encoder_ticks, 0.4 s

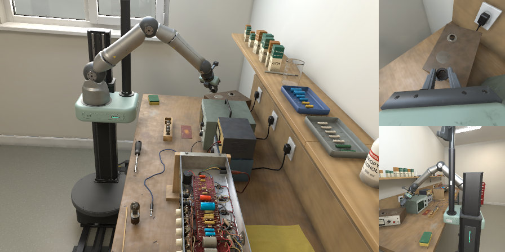R joints -85 42 11 89 47 33 91, -106 662 187, -53 38 -76, 59 81 0, 29. Torso joints 527. Base. Camera 1646 372 906, -87 8 -49, 5 100 8
1079,2521,2177,3058,2585,2421,3087,29,527,0,0,2048

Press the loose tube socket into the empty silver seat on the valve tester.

1067,2537,2173,3038,2581,2417,3097,20,527,0,0,2048
